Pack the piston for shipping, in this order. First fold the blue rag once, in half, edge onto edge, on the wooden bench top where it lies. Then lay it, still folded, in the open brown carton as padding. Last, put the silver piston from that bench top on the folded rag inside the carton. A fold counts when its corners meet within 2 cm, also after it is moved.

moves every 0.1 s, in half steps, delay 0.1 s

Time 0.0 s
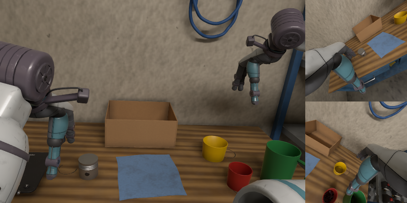C521 R586565452500600501492499600119t521486652i530630654m506630655e700537414 L452585377499600500507500400119t521514652i530370654m506370654e435607268

hold
R489510497500498500500t500503501i500497501m500496500 L507506510t500497501i500503501m500504500
R469524494500494500500t500507501i500493501m500493500 L516514529500502500500t500493501i500507501m500507500
R446544490500490500500t500510501i500490501m500490500 L529526550500506500500t500490501i500510501m500510500
R428560489500488500500t500511500i500490500m500489500 L538536569500508500500t500489500i500510500m500511500
R417572486500486500500t500510500i500490500m500489500 L547542577500508500500t500490500i500510500m500511500
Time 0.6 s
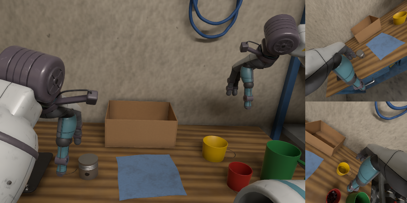C521 R578570451500600501488499599105t521495653i530620655m506622654e697538416 L456588383499600500505500400105t522505653i530380655m506379654e434605270

R413572484500484500500t500510500i500490500m500489500 L548542582501508499500t500490500i500510500m500511500
R414572483500484500500t500511500i500490500m500489500 L549542583501508499500t500490500i500510500m500511500
R414570483501484501500t500511500i500490500m500489500e437528527 L549542583503508500500t500489500i500510500m500511500
R414572483501484501500t500511500i500489500m500489500e437526524 L551544582503508500500t500488500i500511500m500511500
R414572483500484503500t500511500i500489500m500490500 L549544583501508499500t500489500i500511500m500510500
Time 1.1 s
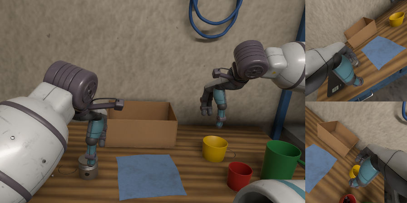C521 R557588447500600501474499597072t521512653i530604655m506604654e681545424 L468599404499600500498500400072t522489653i530396655m506396654e430596281

R413572481500484503500t500504500i500498500m500498500 L549542583501508499500t500497500i500504500m500505500
R414572483501484501500t501514499i500492499m500495499 L548544584504508499500t500498500i500503500m500503500
R417574483501482501500t500499500i500498500m500498500 L549548580504508499500t500502500m499500500
R421578484500482500500t499500500 L547554577503508500500t500496500i500505500m500502500
R432586484499484501500t499496500 L540562567501508499500t500499500i500501500m500501500
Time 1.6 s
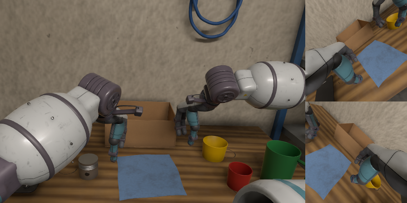C521 R535606443500600501461499592052t522523653i530594655m506596654e663554430 L481610424500600500491500400058t522482653i530404655m505404654e427584296

R445590489501490501500 L531574556t500498500i500501500
R465586492 L520572536t500499500i500499500
R482568495501498501500 L511560517
R493542498 L504538504
R499520499 L501518499
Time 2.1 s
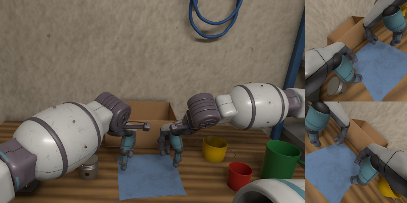C521 R525626441500600501455499589054t521520653i530595655m506596654e652565432 L487626434500600500488500401054t522480653i530405655m506405654e427578307

hold
hold
R501502501 L500502503
R501518501 L500518503
R501534501 L501536501
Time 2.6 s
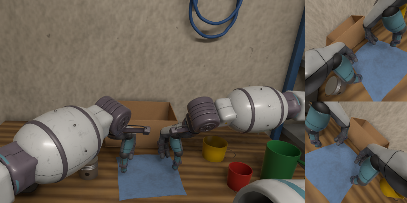C521 R525628441500600501455499589054t521520653i530595655m506596654e652567432 L487628434500600501488501401054t522480653i530405655m506405654e427579307

R501542501 L501542501
R501538501 L501538501
R501532501 L501530501
R500524500 L500526500
R500522500 L500522500
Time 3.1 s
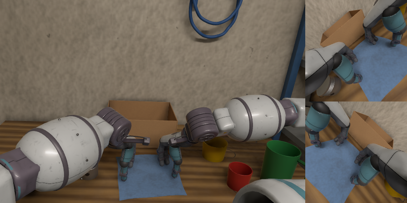C521 R525637441500600501455499589054t521520653i530595655m506596654e652572433 L487637434500600501488501401054t522480653i530405655m506405654e427579307

R500522500 L500520500
R501518499 L500514500
hold
hold
Rt501499501
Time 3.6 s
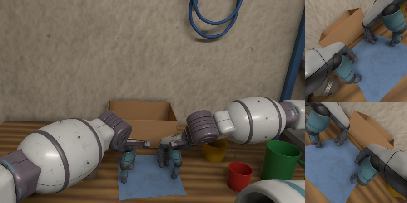C521 R525638441499600502455498589054t521521653i530595655m506596654e652573433 L488639434500600501488501401054t521479653i530405655m506405654e427579308

Li500499499
R500514500 L496510501
R499508501 L496506501
R499504501t500499500 L499504501i500499500
Rt500504500i500497500m500499500 L499504501t500496500i500502501m500501500
R500504500t501508499i500495499m500497499 Lt500492499i500504500m500502499
R500504500500500500500t501510499i500493499m500496499 Lt501490499i500506500m500503500
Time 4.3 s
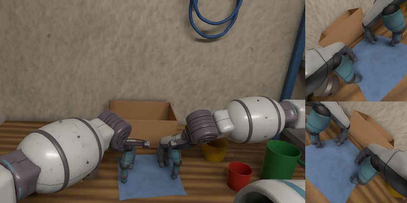C521 R525638441499600501455499589053t521522653i530595655m506595654e652573433 L487639434500600500488500401054t521479653i530405654m506405654e427579308

Rt501509498i500494499m500496499 Lt501491499i500506499m500504500
R501502501t500507499i500495500m500497500 Lt501493500m500504500
Rt500505499m500497500 Lt500494500i500504500m500504500
Rt500503500i500497500m500497500 Li500504500m500504500
R500502500t500503500i500496499m500497500 Lt500495499i500504500m500504500
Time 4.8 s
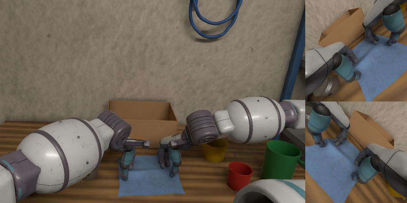C521 R525638441499600501455499589035t522533652i530587654m506590654e652573433 L487639434500600501488501401036t522468652i530412654m506410654e427579308

Rt500503500m500497500 Lt500495499i500505499m500504499
Rt500503500i500497500m500497500 Lm500503499
Rt500503500i500497500 L499502499t500497500i500504500m500503500
Rt500503500i500497500m500498500 Lt500497500
Rt500503500i500496500m500497500 Lt500497500i500503500m500502500
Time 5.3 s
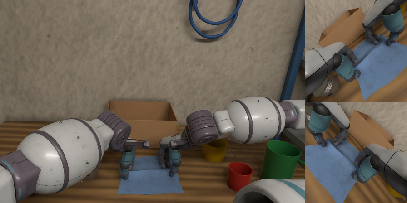C521 R525638441499600501455498589027t522537652i530583654m506585653e652573433 L487639434500600501488501401026t522463652i530417653m506416653e427580307

Rt500503500 Lt500496500i500504500m500503500
Rt500503499i500497499m500497500 Lm500503500
Rt499503499i500496499m500497500 Lt500497499i500504499m500503500
Rt499503499 Lt500496499i500504499m500503500
hold
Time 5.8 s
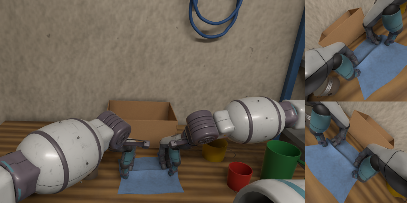C521 R525638441499600501455498589019t523541651i530579653m506581653e652573433 L487639434500600501488501401018t522459652i530421654m506420654e427580307

Rt500502500
Ri500498500m500499500 Li500503500m500501500
Rt500502500 Lm500501500
Ri500498500 Lt500498500
Rt500502500i500498500m500499500 Lt500497500i500503500m500502500
Ri500497500m500498500
Rt500502500 Lm500502500
Rt500502500m500498500 Lt499497499i499504499m500502500
Rt500503500i499497500m500498500 Lt499497499
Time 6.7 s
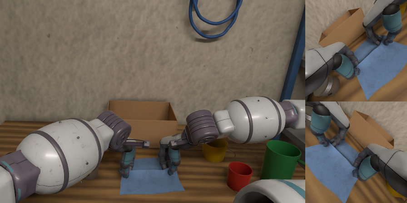C521 R525638441499600501455498589012t523545651i530576654m506578654e652573433 L487639434500600501488501401010t523455652i530425654m506425654e427580307

hold
Rm500498500 Lt500497500m500501500
Rt499502500i500497499m500498500
R500500500 L500500500i500502500
R500498500t500502499i500497499m500498499 L500498500i500503500m500502500
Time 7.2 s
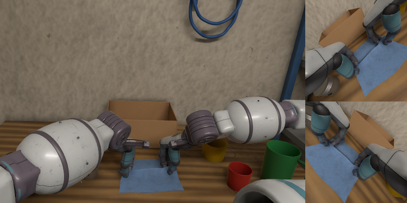C521 R525638441499600501455499589006t522548651i529573653m506575654e652573433 L487639434500600501488501401005t522452651i529427653m506426654e427580307

R499496501t500502500m500498500 L500496500t500497499
R499494501 L500496500i500503499
R500494500 L500494500t500497499i500503499m500501499
R500492500t500502499i500498500m500499500 L500492500
R500484500m500499500 L500484500m500501500
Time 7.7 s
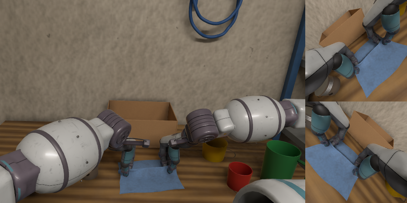C521 R525637441499600501455499589002t522549651i529571653m506573654e652572433 L487638434500600501488501401001t522451651i529429653m506428653e427580307

R500478500t500502499i500497500m500499500 L500478500
R500476500 L500476500
R500478500m500499500 L500478500
R500486500
Rt500503500 Lt500498500
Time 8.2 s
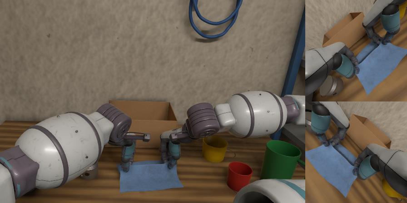C521 R525632441499600501455498589001t522550651i529570654m506572653e653570433 L487633434500600501488501401001t522450651i529429653m506429653e427579307

hold
Ri500497499m500499500
R500500500t500503499 Li500503500m500501500
Rt500503499i500496499m500498500 Lt500497500
Lt500497499i500504499
Lt500496499i500504499m500501500
Rt500504499 Lm500502500
